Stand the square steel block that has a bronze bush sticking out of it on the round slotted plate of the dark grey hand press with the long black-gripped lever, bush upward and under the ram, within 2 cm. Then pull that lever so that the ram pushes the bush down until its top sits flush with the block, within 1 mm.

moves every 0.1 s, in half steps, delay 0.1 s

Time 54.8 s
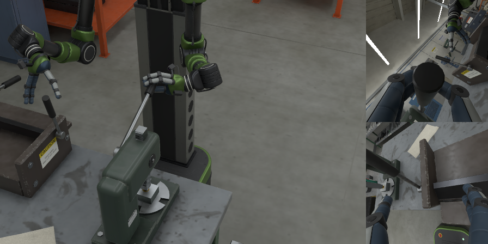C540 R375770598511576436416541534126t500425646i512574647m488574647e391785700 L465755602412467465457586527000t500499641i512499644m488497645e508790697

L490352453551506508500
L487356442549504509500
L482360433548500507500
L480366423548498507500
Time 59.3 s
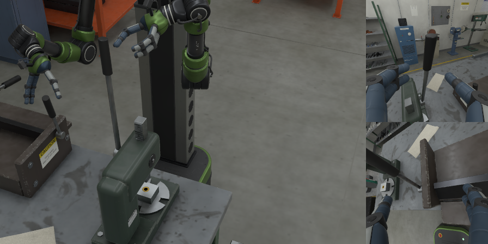C540 R375770598511576436416541534126t500425646i512574647m488574647e391785700 L459691553436525428429514569066t500542645i512460646m488460647e508755611

done
